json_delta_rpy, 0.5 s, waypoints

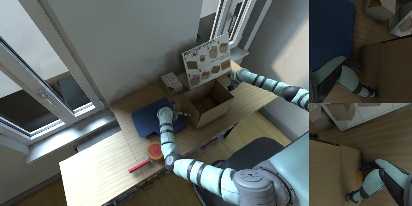R 496 -159 63, -44 86 -25, 44 -4 -89, 68, tips 11 -1 104, 18 80 106, 3 80 105. L 498 115 71, -43 -87 -25, -44 -4 90, 63, tips 15 1 105, 19 -77 106, 7 -74 106. Base. Camera 132 485 983, 52 -21 -83, -47 -88 -7

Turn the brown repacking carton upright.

{"right": {"position": {"x": 1.4, "y": -16.8, "z": -1.2}, "rotation": {"roll": -0.1, "pitch": 0.0, "yaw": -0.1}, "grip": 0.87, "thumb": {"thumb_x": 1.6, "thumb_y": -0.3, "thumb_z": 0.0}, "index": {"index_x": 0.3, "index_y": 0.8, "index_z": 0.0}, "middle": {"middle_x": 0.0, "middle_y": 1.0, "middle_z": 0.0}}, "left": {"position": {"x": -2.7, "y": 15.7, "z": -7.6}, "rotation": {"roll": -0.9, "pitch": 1.9, "yaw": 0.0}, "grip": 0.92, "thumb": {"thumb_x": -1.7, "thumb_y": 0.4, "thumb_z": -0.1}, "index": {"index_x": -1.4, "index_y": -4.0, "index_z": -0.6}, "middle": {"middle_x": -5.5, "middle_y": -15.5, "middle_z": -3.8}}, "base": {"forward": 0.0, "left": -0.2, "turn_left": 0.0}}
